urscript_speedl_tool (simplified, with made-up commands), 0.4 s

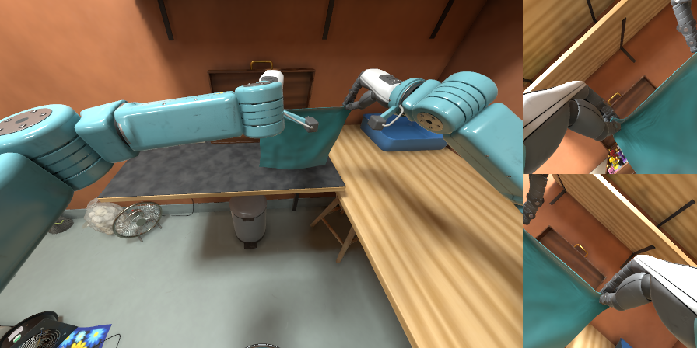R 236 181 471, -13 74 65, -14 -67 73, 0, tips 15 42 124, 21 50 125, 4 51 126. L 31 180 458, 5 74 67, -6 67 -74, 0, tips 15 -39 124, 20 -51 125, 5 -50 123. Base. Head -3 43. Camera 426, 0 68 73, 100 0 0

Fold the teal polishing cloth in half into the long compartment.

right: speedl(in_tool([0.028, 0.082, -0.069, -0.02, 0.00, -0.01]), a=5)
right: rq_move(255)
right: set_thumb([0.000, 0.000, 0.000])
right: set_index([0.000, 0.000, 0.000])
right: set_middle([0.000, 0.000, 0.000])
left: speedl(in_tool([-0.029, -0.076, -0.075, 0.02, 0.00, 0.00]), a=5)
left: rq_move(255)
left: set_thumb([0.000, 0.000, 0.000])
left: set_index([0.000, 0.000, 0.000])
left: set_middle([0.000, 0.000, 0.000])
set_base([0.000, 0.000, 0.000])
set_head([0.00, 0.00])
